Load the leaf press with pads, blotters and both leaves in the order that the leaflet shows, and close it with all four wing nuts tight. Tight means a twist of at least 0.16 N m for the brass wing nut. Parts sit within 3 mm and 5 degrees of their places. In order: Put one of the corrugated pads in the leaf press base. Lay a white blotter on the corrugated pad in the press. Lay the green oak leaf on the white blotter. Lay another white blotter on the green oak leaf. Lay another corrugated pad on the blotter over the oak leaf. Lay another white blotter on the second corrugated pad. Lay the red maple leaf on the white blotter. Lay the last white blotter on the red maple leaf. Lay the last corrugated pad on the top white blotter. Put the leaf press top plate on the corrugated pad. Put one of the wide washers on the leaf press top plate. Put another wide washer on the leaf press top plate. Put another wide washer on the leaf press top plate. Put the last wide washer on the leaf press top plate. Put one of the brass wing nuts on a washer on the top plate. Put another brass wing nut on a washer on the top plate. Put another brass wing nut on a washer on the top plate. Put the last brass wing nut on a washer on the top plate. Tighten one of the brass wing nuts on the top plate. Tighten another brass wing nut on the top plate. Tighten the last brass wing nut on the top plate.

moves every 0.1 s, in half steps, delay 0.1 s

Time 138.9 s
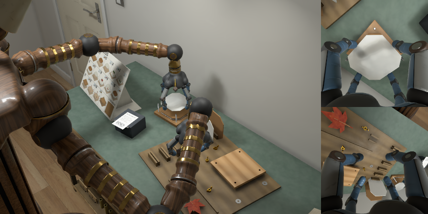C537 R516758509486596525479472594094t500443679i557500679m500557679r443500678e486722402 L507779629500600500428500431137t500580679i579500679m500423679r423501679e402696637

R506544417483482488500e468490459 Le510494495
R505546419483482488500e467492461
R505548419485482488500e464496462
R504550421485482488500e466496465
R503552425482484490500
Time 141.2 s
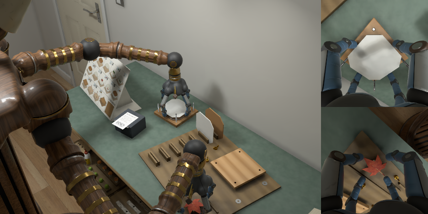C537 R519790473500600500450500587094t500444679i557500679m500557679r443500678e465725383 L506789629500600500428500431139t500582679i579501679m500423679r422501679e403702636

Rt500511500i488500500m500488500r511500500 Li499500500m500499500r500499500
Rt500511500i488500500m500497500r511500500 Li501500500m500498500r498500500
Rt500501499i499500499m500498499r499500500 Lt500499500i502500500m500496500r496500500
Rt500500499r497500500 Lr496500500
Ri504500500m500496499
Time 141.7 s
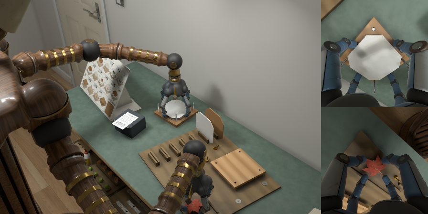C537 R519791473500600500450500587078t500454680i541500679m500552680r457500678e465725383 L506790629500600500428500431142t500582679i580500679m500421679r421500679e403702636

Lr499500500
hold
hold
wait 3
R498492499 L498478499
R498486499 L494454504e501474504
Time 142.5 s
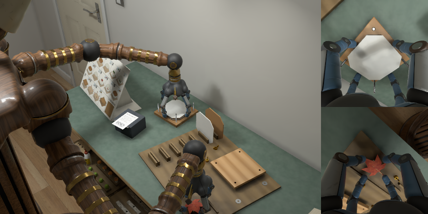C537 R519791473500600500450500587078t500452679i546500679m500550679r453500679e465725383 L506790629500600500428500431143t500581679i581500679m500419679r418500679e403702636

R497476501 L477436524e486462523
R495468507 L456430546e467460539
R494462542498498499500 L444430563
R491460580498496499500 L442438569t500503500i503500500m500497500r498500500
R492466603500494500500e578490568 L441446573t500504500i504500500m500496500r496500500
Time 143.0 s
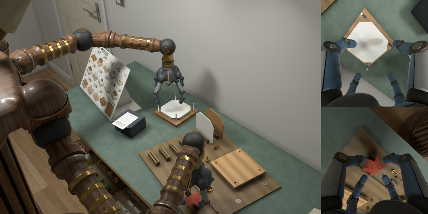C537 R518783479500600500449500586078t500452679i546500679m500550679r453500678e469723385 L497773640501600500428501431143t500581679i581500679m500419679r418500679e394693645

R491474605500494500500e579484572 L439450572m500496500
R491478605500494500500e584456574 L437452571
R489480604e579458578 L434454572
R489482604502496501500e567482587 L436454575
R488486606502494501500e559498593 L436458575
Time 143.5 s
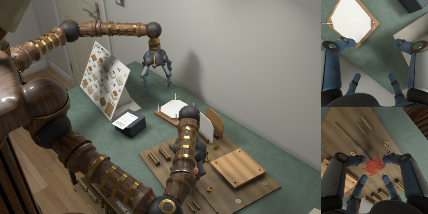C537 R516777507500600499445501584078t500452679i546500679m500550679r453500678e490715404 L481760659501600500428501431151t500585679i585500679m500415679r415500679e377686657

R490488607501494498500e553500597 L436458575
R488488606501494498500e548498599 L436458575
R488490606503494499500e541498601 L434460574
R489492604503494499500e536496604 L433462576
R489492604502494501500e531494606 L435460577
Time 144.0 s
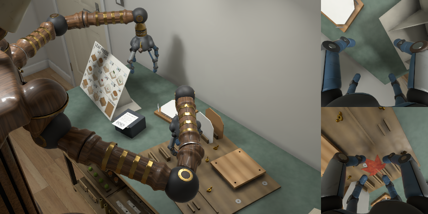C537 R514774537500600499441500581078t500452679i546500679m500550679r453500678e504714431 L464749680500600500427500431151t500585679i585500679m500415679r415500679e361680664

R490494607502494501500 L437462571
R490494607503494499500 L449468556
R491494605501494498500 L465476541e489490502
R492494603501494498500 L480486521e498490499
R492496603503494499500
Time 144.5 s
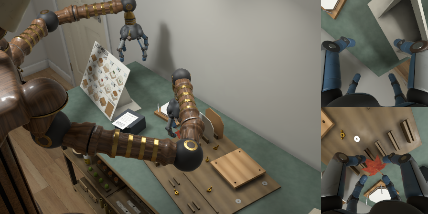C537 R511773566499600499436500577078t500452679i546500679m500550679r453500678e510712460 L450741696501600500428500431151t500585679i585500679m500415679r415500679e350676667

R492498603503496497500
R491498605503496497500e493486606
R491498605503494499500e487484604
R492500603503494499500e480488605
R492500603503494499500e473490607
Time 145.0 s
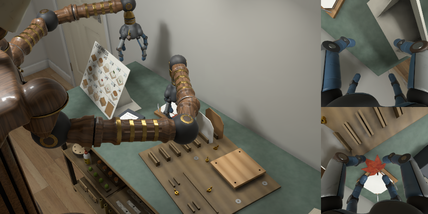C537 R508773595499600499432500574078t500452679i546500679m500550679r453500678e509708488 L450741696500600500428500431151t500585679i585500679m500415679r415500679e349675667

R492502603503494497500e467488611 L499498497
R492504603503494497500e461488607
R493506599e454488607
R496506579503496499500
R498506554
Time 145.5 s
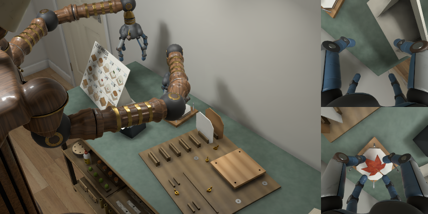C537 R506775624499600499429500570078t500452679i546500679m500550679r453500678e499704517 L450741696500600500428500431151t500585679i585500679m500415679r415500679e349675667

R500504525503498497500
hold
hold
hold
hold
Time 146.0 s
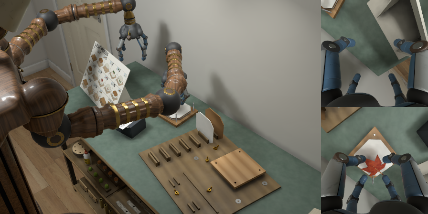C537 R506776629500600500428500569078t500452679i546500679m500550679r453500678e495704525 L450741696500600500428500431151t500585679i585500679m500415679r415500679e349675667

hold
hold
hold
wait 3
R502498494 L502496494
hold
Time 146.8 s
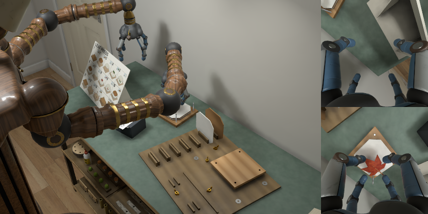C537 R506776629500600500428500569078t500452679i546500679m500550679r453500678e495704525 L450741696500600500428500431151t500585679i585500679m500415679r415500679e349675667

hold
L499498496
hold
hold
R501512496500502500500
R501528496
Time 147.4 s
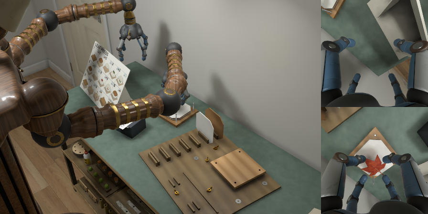C537 R506776629500600500428500569078t500452679i546500679m500550679r453500678e495704524 L450741696500600500428500431151t500585679i585500679m500415679r415500679e349675667

R499536497500502500500
R497534497
R497528497
R499520497
R499514497
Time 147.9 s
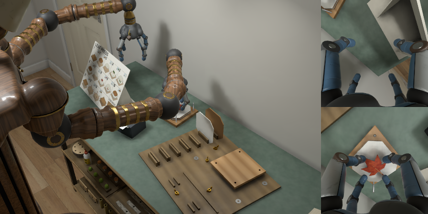C537 R506785629500600500429500570078t500452679i546500679m500550679r453500678e494709525 L450741696500600500428500431151t500585679i585500679m500415679r415500679e349675667

R499510496
Rt500499500i502500500m500499500r499500500
Rt500497500i505500500m500502500r496500500
R499498497t500494500i508500500m500504500r493500500
Ri507500500m500505500
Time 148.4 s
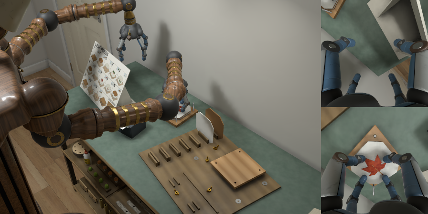C537 R506787629500600500429500570081t500450679i548500679m500550679r450500679e494710525 L450741696500600500428500431151t500585679i585500679m500415679r415500679e349675667

Ri505500500m500504500
Rm500503499
hold
hold
Rm500501500
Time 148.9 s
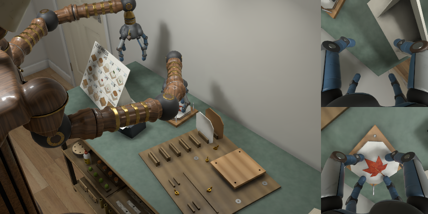C537 R506787629500600500429500570090t500446679i555500679m500555678r446500679e493710525 L450741696500600500428500431151t500585679i585500679m500415679r415500679e349675667

R499494497
R499488497e497490509
R501482498m500500501
R501486496m500499501
hold
